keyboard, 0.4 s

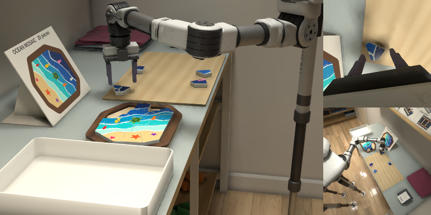R -140 572 1690, 1 100 1, 97 -1 22, 70. Base. Camera 626, -1 37 93, 100 2 0

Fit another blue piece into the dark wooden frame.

> f3
